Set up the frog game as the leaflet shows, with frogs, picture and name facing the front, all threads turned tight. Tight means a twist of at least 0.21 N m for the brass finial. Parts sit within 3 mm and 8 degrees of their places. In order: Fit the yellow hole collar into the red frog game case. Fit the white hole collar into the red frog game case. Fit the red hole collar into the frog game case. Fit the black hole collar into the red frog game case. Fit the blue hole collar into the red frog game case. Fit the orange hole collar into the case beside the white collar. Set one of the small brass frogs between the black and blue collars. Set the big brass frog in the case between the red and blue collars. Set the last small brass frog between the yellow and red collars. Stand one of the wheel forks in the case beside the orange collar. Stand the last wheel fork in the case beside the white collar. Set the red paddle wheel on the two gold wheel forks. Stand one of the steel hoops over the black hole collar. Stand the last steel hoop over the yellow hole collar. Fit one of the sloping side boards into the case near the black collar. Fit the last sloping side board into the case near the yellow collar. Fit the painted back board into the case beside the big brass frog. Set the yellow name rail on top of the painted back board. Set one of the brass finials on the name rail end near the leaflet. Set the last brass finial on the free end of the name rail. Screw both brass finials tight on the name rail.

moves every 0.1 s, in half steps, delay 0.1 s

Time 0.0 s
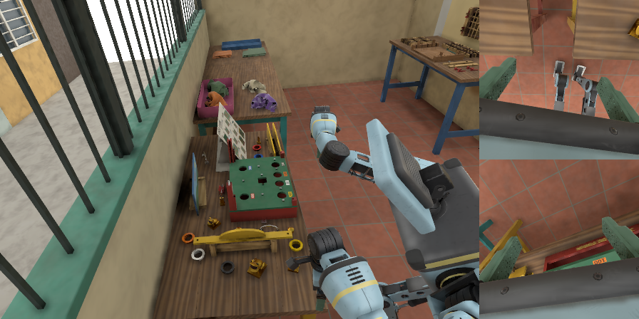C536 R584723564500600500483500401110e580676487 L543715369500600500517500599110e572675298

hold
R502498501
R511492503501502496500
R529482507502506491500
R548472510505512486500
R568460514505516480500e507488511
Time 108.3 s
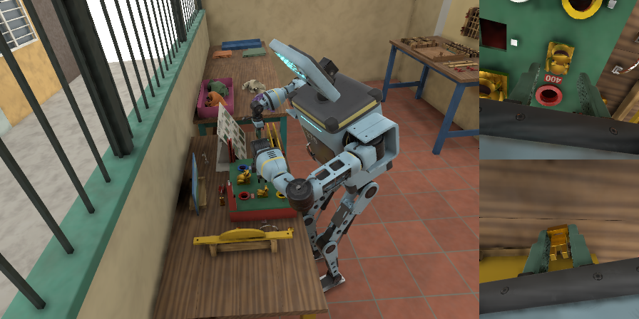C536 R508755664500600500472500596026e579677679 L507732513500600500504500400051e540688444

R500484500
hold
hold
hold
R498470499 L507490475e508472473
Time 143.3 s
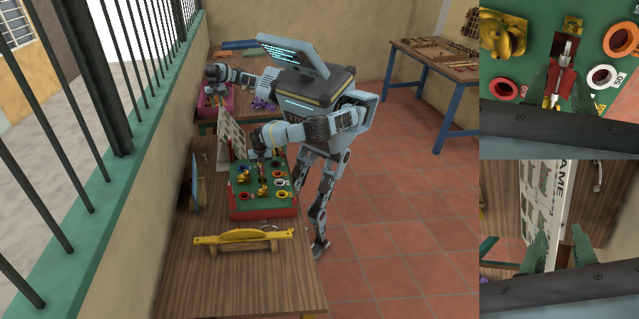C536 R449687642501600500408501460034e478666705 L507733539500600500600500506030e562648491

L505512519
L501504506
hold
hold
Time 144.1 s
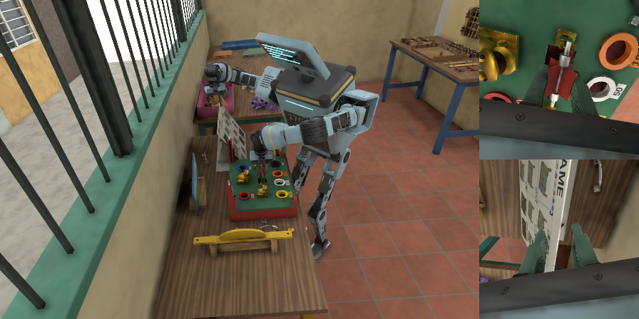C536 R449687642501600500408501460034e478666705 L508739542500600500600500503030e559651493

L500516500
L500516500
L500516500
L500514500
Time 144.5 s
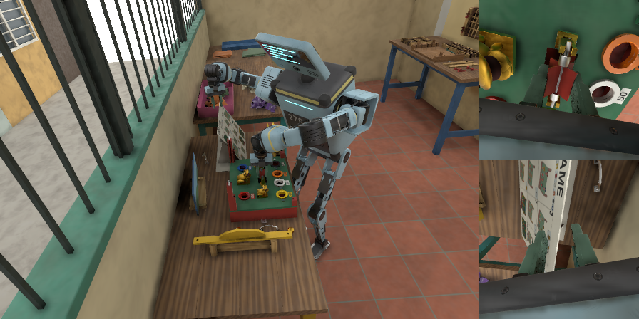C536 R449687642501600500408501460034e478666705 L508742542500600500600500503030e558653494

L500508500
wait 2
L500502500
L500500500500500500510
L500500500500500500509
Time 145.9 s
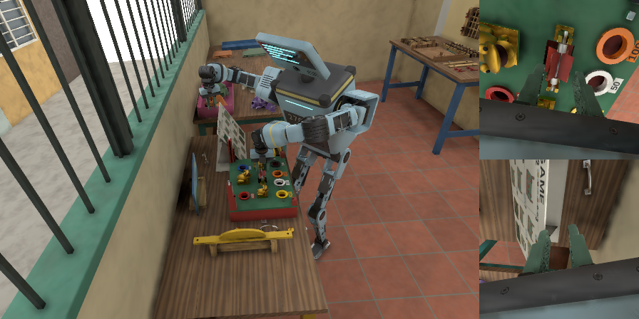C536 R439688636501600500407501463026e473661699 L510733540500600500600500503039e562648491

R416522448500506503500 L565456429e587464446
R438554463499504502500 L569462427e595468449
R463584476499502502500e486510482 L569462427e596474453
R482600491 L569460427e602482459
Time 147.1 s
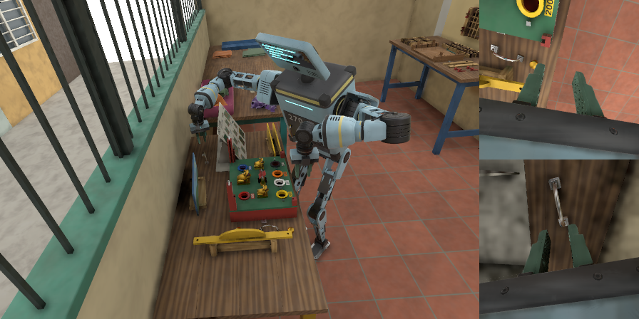C536 R420739624501600500406501467026e462660684 L553705492499600500600501503039e627639470

R502548501 L560466435
R498522499 L547472448
L532484464
L515492481
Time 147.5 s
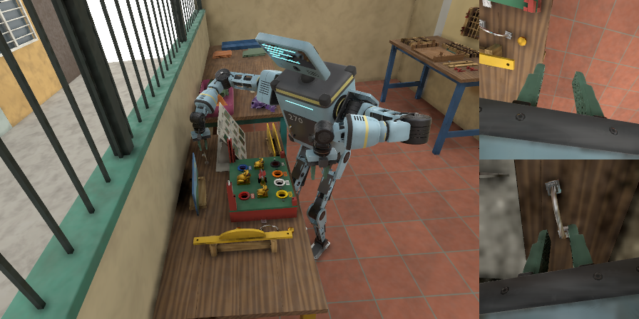C536 R420750624501600500406501467026e460659680 L566697478499600500600501503039e643642472

R500500500
hold
hold
hold
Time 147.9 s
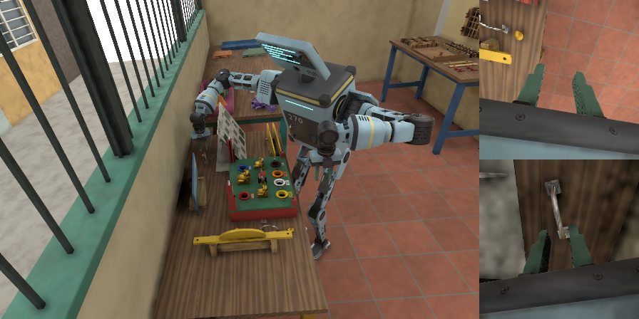C536 R420750624501600500406501467026e460659680 L567696476500600500600500503039e645643473

Re496488492
R501500498e494476485
R500500497e491468478
Re493462477
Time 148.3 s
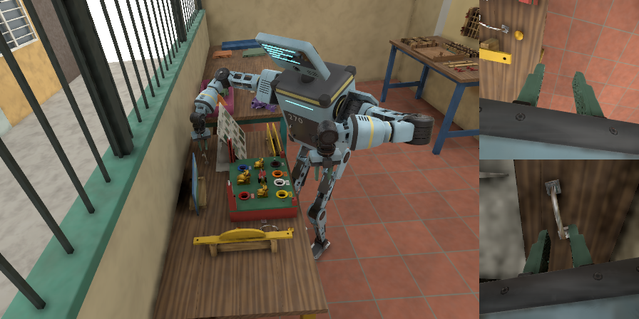C536 R420750624501600500406501467026e459657679 L567696476500600500600500503039e645643473

Re493460472 Le500500500
Re494458468 Le500500500
Re494460462
Re496458462
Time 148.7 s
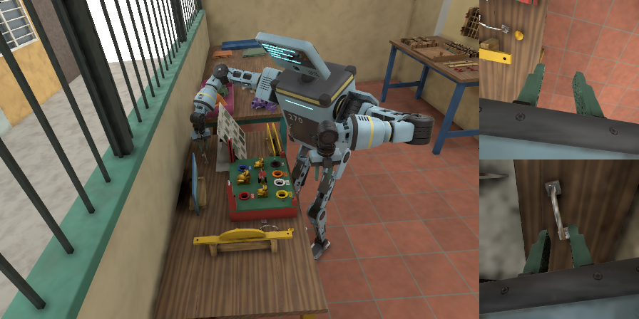C536 R420751624501600500406501467026e458648673 L567697476500600500600500503039e645643473

Re497456455
Re496462452
Re498466453
Re499470452
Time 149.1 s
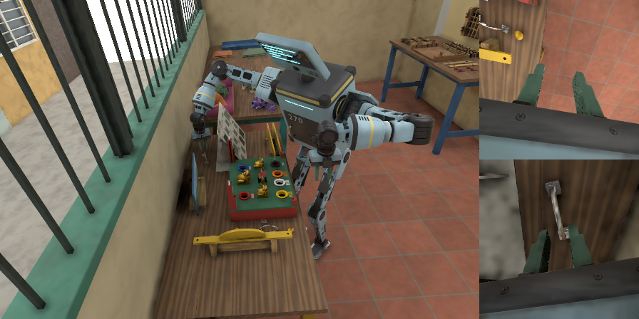C536 R420750624500600500406500467026e457640663 L567696476500600500600500503039e645643473

Re502468448
R501500498e502474451
Re501482456
Re502486461
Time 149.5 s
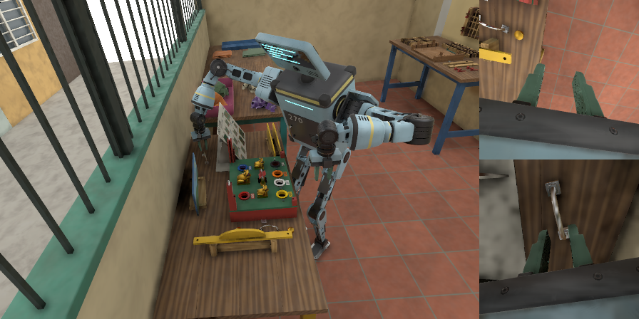C536 R420750624500600500406500467026e457633653 L567696476500600500600500503039e645643473

hold
hold
hold
hold
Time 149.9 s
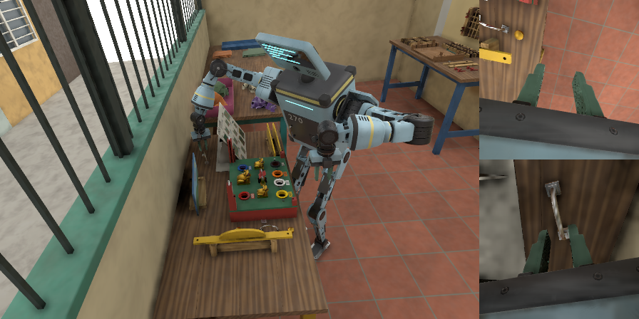C536 R420750624500600500406501467026e457632648 L567696476500600500600500503039e645643473

R501518498
R500538497e487534497
R500542497500502500500e487536500 L500500500
R498534499e491526496
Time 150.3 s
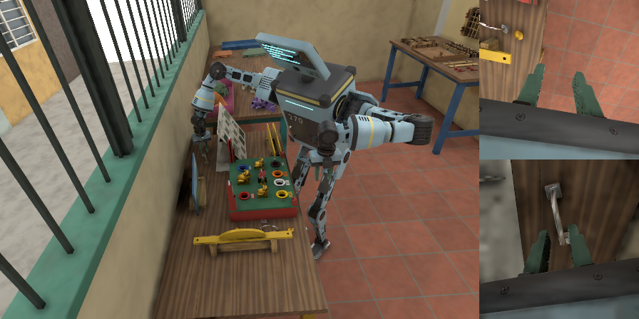C536 R421756624501600500406501467026e456635647 L567697476500600500600500503039e645643473

R500528500500500500500
R500524500
hold
R500504500
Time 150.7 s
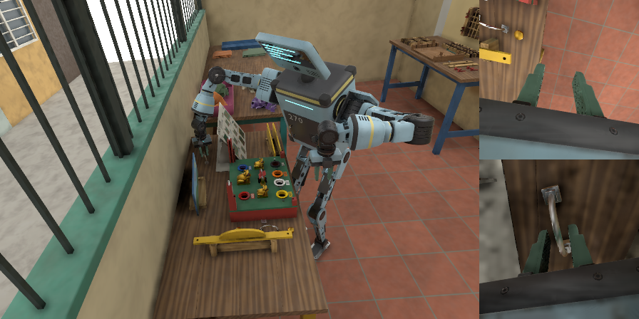C536 R420761624501600500405501468026e454641646 L567696476500600500600500503039e645643473

R500500500500500500474
hold
hold
hold
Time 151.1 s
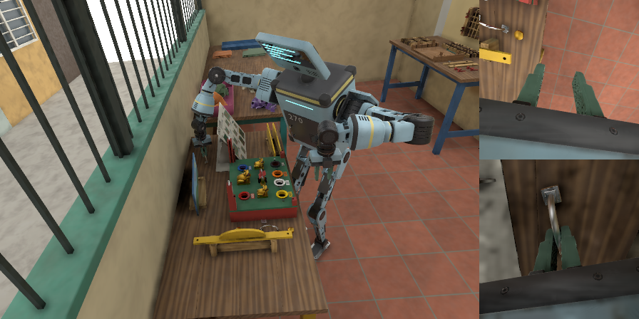C536 R420762624501600501405501468008e454641646 L567696476500600500600500503039e645643473

R500496500
R500480500
R500460500e511470519
R501444498e516462532
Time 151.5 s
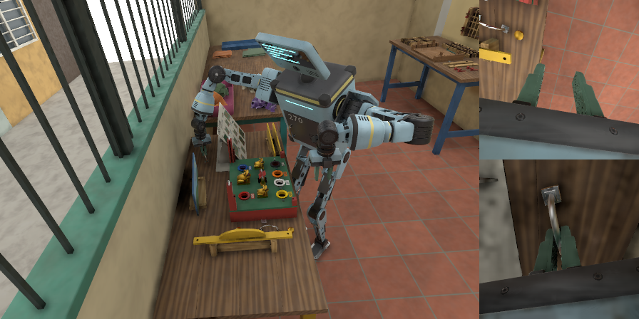C536 R420757624501600500405501467007e455638648 L567696476500600500600500503039e645643473

R502440501
R498448499
R500468500
R500484500
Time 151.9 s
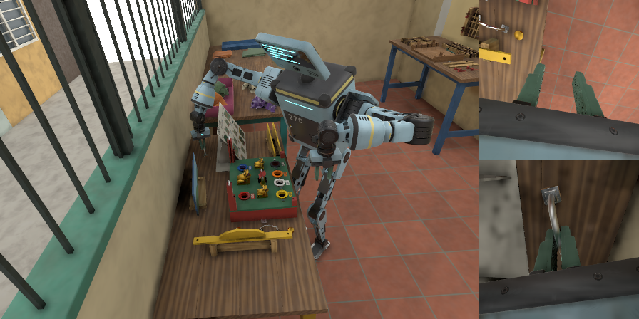C536 R420747624501600500405501468007e457632652 L568696476500600500600500503039e645643473

hold
hold
R500476500
R501448498e517470523
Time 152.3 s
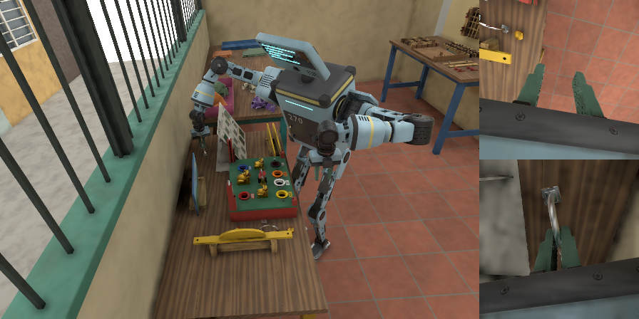C536 R420744624501600501405501468007e459629653 L567696476500600500600500503039e645643473

R501424498e525462537
R500414500
R500408500
R501406498e531468542
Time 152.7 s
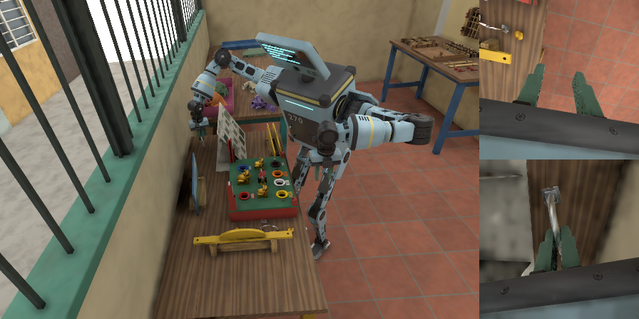C536 R420729624501600500405501468007e463623659 L567696476500600500600500503039e645643473

R500406500
R499406502
R500406500e529476527
R501406498e524484531
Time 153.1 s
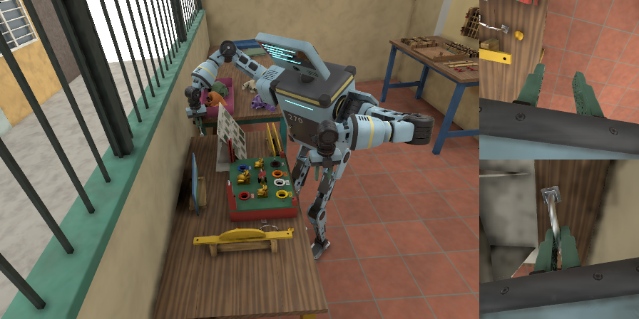C536 R420705624501600500405501468007e472614668 L567696476500600500600500503039e645643473

R500414500
R500422500
R500442500
R498460499
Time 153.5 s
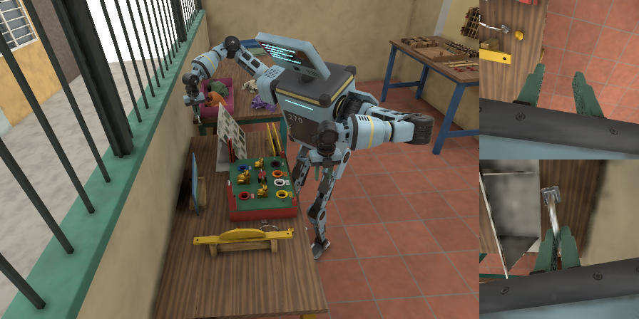C536 R420689624501600501405501468007e476610671 L567696476500600500600500503039e645643473

R498480499
R500494500
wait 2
B500501499
B499503496
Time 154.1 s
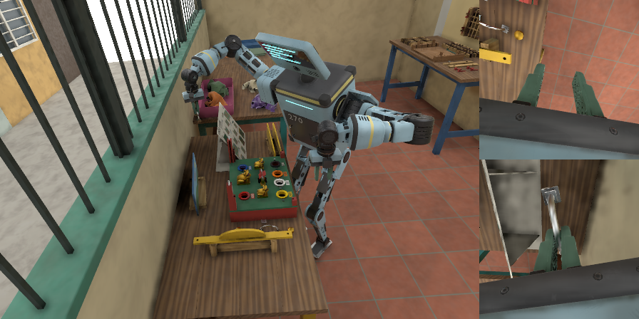C536 R420686624501600501405501468007e477610671 L567696476500600500600500503039e645643473

B499507492
B499511487
B498515483
B497518479
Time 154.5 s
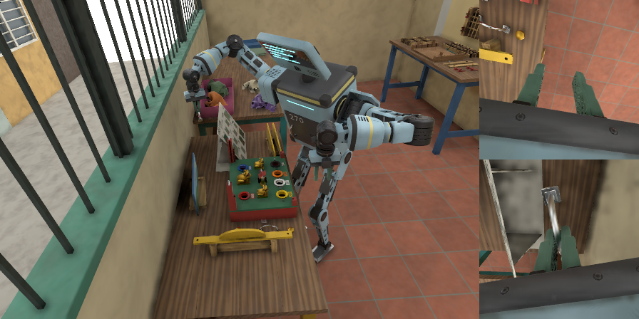C536 R424686626501600501404501471007e483610672 L566696474500600500600500500039e643643468

B497521476
B497524472
B497527469
R501498498 B496530466
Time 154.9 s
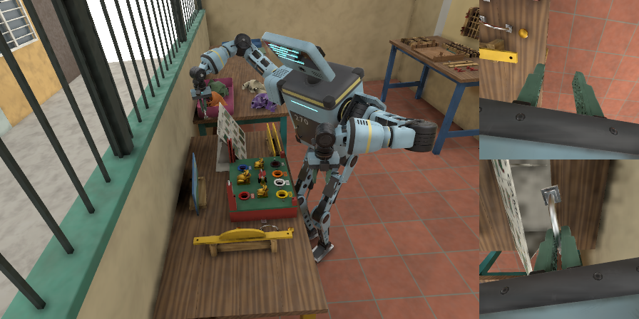C536 R432686632501600500403501477007e492610673 L564696471500600500600500493039e641643460

B496532463
B496534461
B496536459
B495537457
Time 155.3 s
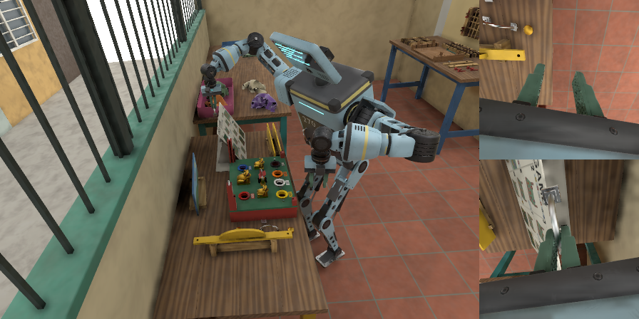C536 R446686639501600500401501488007e511610674 L560696464500600500598500482039e635643446

B495538456
B496538456
B496539456
B496539455
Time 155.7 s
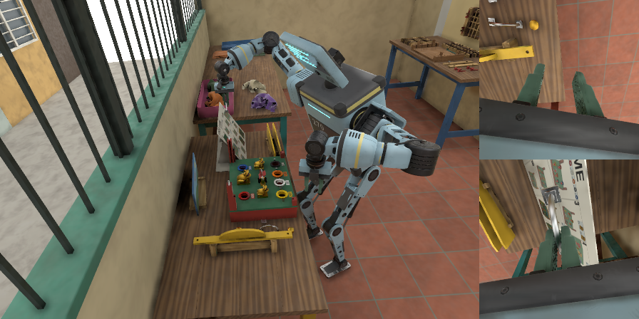C536 R467686647501600500400501503007e539610671 L553696457500600500595500468039e623643425

B495538456
B495537457
B496536459
B496534460
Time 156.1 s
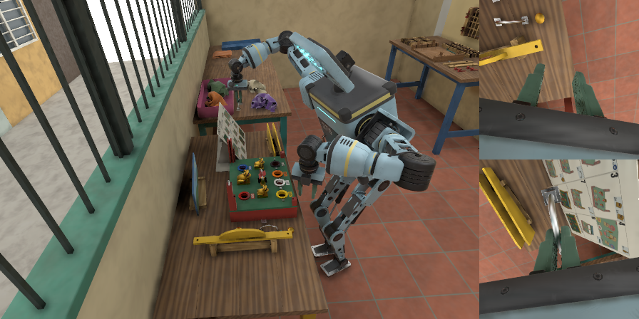C536 R486686651501600500401501516007e560610666 L546696451500600500590500456039e611643411

B496532463
B496530466
B497528468
B497525471
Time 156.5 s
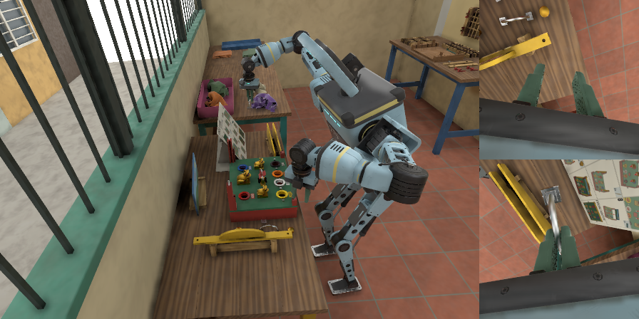C536 R500686653501600500403501526007e573610661 L540696448500600500585500447039e603643403

B497522475
B497518479
B498515482
B498511486
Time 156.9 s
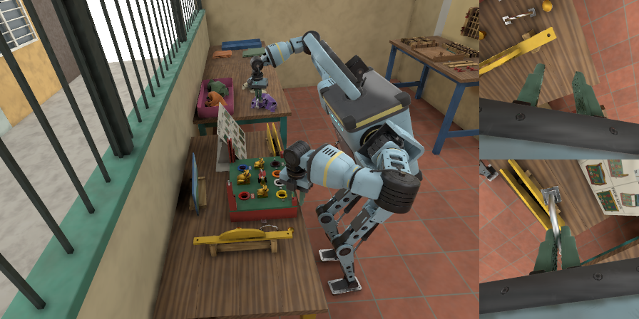C536 R513686653501600500406501534007e587610654 L535696445500600500580500440039e593643394

B499508491
B499504496
hold
hold
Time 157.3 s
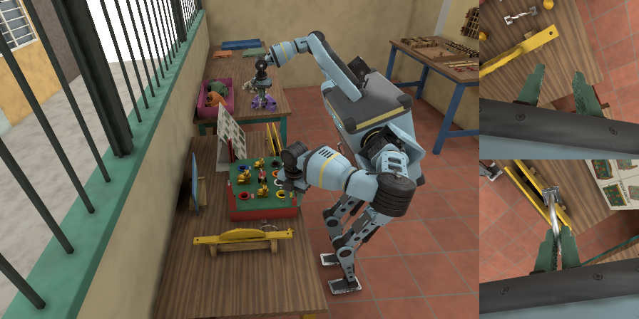C536 R516686652501600500407501536007e590610653 L534696445500600500578500438039e591643393

hold
hold
hold
R505514476500496500500e503512512 L494516506500510500487
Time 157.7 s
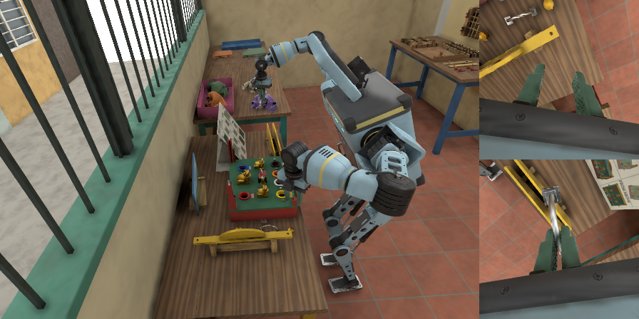C536 R516686653501600500407501536007e590610653 L534696445500600500579500438039e591643393

R508532450500492500500e499514512 L487534517500520500500
R511546427500490500500 L481550523500526500500
R512550413500488500500 L477556527500532500500
R514554407500486500500e476510497 L475560527500536500500
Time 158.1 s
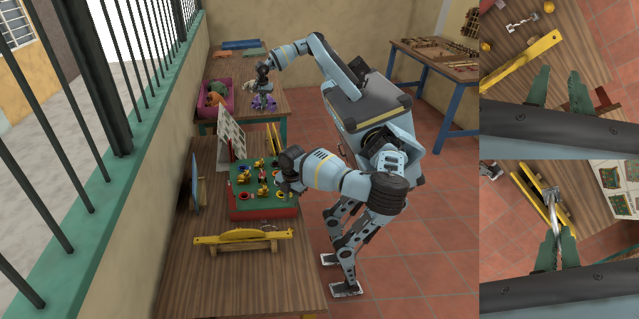C536 R518694641501600500405501530007e588611653 L531705449500600500568500427026e585644396

R514554407498486500500e470514497 L475562529500536502500
R514556409498486500500e462516494 L475562531500534502500
R514556409500488502500e456518490 L475560529500534500500
R514556409500488500500e450530492 L475562527502536500500
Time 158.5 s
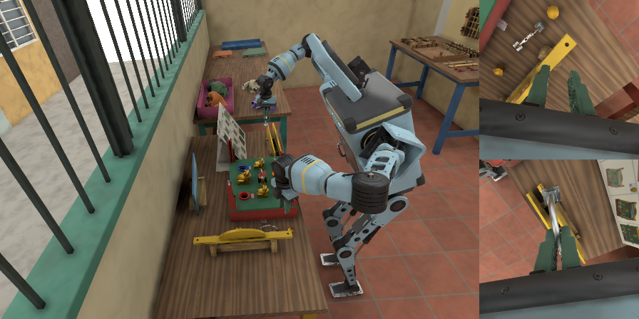C536 R521706621501600501402501520007e579614651 L525718455500600500546500411026e575647401

R514554409498486500500e446540494 L475562527502536502500
R514556409498486500500e440548491 L475562529500534502500
R514556409498486502500e435552483 L475560531500534502500
R514556409500486500500e433554477 L475562529500536500500
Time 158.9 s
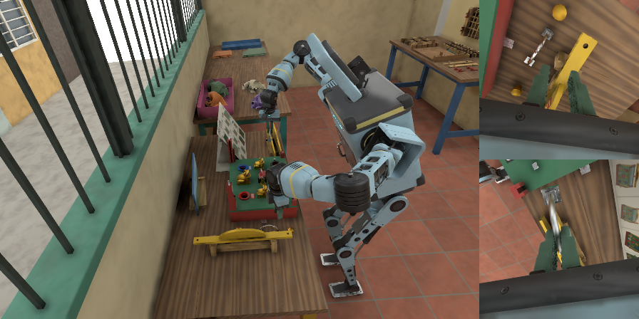C536 R524717603501600501401501511007e569621649 L520730461500600500524500403026e568650405

R512554409500488500500e433560473 L473560527500534500500
R512554413498488500500e434568467 L477558525500532500500
R511548421498488500500e442568466 L479550523500530502500
R509538438500490502500e457560474 L485538519500524502500e487516513
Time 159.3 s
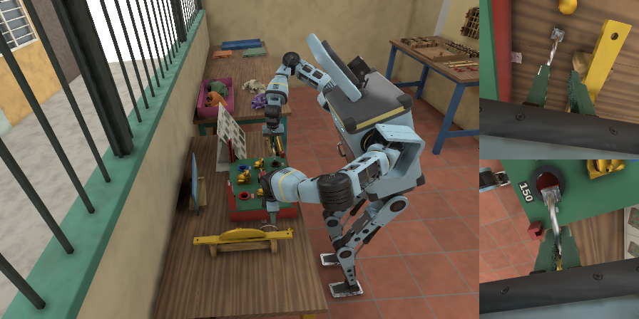C536 R527729583501600501400501501007e554634643 L515743467501600500498500400026e559656413

R506526458500494502500e471546483 L491528512500516500500e487514515
R503512478e486524493 L494514508e492504510
Re496508496
hold
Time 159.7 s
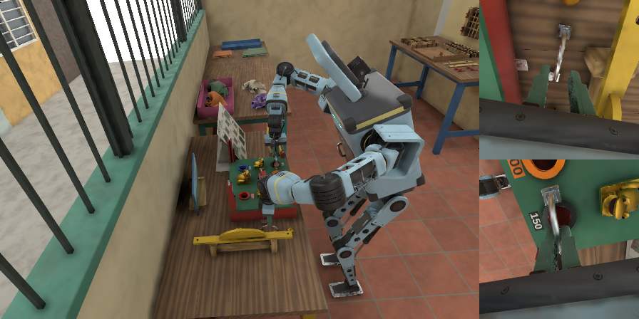C536 R529736573500600501400501496007e548643639 L513750470500600500485500401026e556659417

hold
R498508500500498500500
R498518498
R500520498500498502500
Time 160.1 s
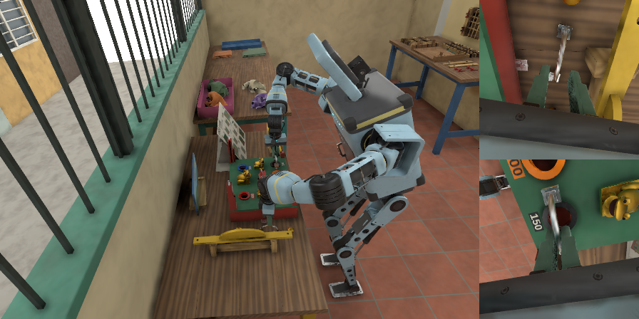C536 R528737573500600500400500495007e547644638 L513750470500600500485500401026e556659417

R500516500
R500512502
R500512500
R500514500
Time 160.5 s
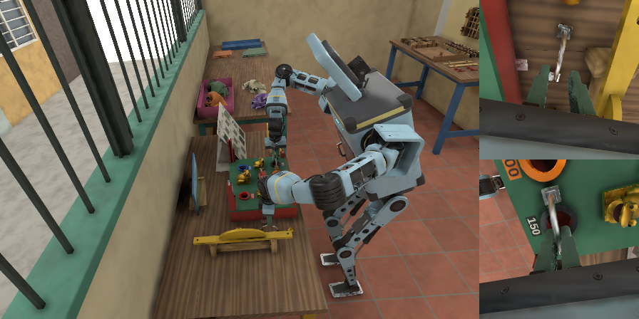C536 R529740573500600501400500495007e546645637 L513750470500600500485500401026e556659417

R500514500
hold
hold
hold
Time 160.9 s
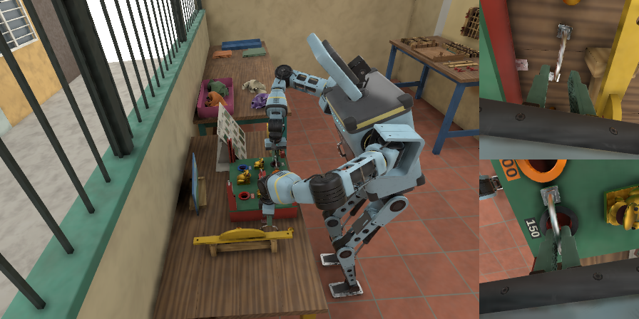C536 R528742573499600500400499495007e546646637 L513750470500600500485500401026e556659417

R500504500
R500502500500500500515
hold
hold
hold
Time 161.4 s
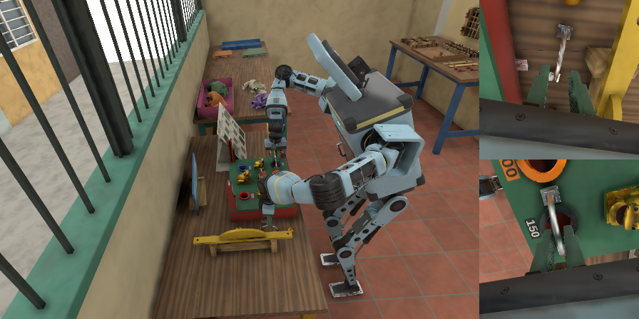C536 R528742573499600500400499495021e546646637 L513750470500600500485500401026e556659417

R500496500 L500502500
R500478500 L500518500
R500462500 L502536500
R500460500 L502542500
